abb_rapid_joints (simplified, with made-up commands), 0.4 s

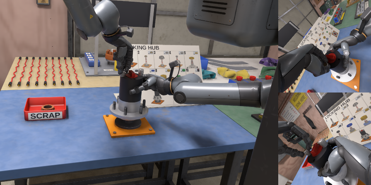R joints -22 -2 -32 94 -20 -1 91, 479 20 168, 42 86 -29, 89 -46 -5, 76, tips 10 1 123, 28 93 125, 6 95 125, -17 96 121. L joints 96 57 -132 109 -15 -3 108, 488 56 235, 1 -1 -100, -51 86 -1, 13, tips 17 -32 124, 25 -62 124, 6 -61 125, -13 -41 66. Torso joints 909. Base. Camera -294 539 505, 76 -55 -36, -56 -83 8
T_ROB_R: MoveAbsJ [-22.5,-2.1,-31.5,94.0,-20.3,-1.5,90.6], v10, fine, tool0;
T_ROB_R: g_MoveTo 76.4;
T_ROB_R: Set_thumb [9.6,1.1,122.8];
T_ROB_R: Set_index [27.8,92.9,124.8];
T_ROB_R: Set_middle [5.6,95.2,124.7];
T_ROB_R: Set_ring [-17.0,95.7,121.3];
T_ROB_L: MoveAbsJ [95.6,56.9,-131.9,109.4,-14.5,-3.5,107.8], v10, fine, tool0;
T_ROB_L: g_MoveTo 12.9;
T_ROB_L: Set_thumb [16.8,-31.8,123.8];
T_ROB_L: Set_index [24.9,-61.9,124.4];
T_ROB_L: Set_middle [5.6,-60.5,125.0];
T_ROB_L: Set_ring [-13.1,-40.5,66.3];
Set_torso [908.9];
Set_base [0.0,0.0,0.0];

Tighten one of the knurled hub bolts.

T_ROB_R: MoveAbsJ [-22.5,-1.8,-31.3,93.8,-20.1,-1.5,90.6], v10, fine, tool0;
T_ROB_R: g_MoveTo 61.6;
T_ROB_R: Set_thumb [12.8,42.7,117.9];
T_ROB_R: Set_index [27.8,68.0,123.8];
T_ROB_R: Set_middle [4.6,81.2,124.5];
T_ROB_R: Set_ring [-16.0,89.7,121.9];
T_ROB_L: MoveAbsJ [87.4,53.3,-120.1,91.4,-22.1,33.5,81.5], v200, fine, tool0;
T_ROB_L: g_MoveTo 0.0;
T_ROB_L: Set_thumb [21.9,-68.9,105.0];
T_ROB_L: Set_index [22.8,-41.3,116.4];
T_ROB_L: Set_middle [5.6,-43.5,115.5];
T_ROB_L: Set_ring [-13.2,-40.6,61.7];
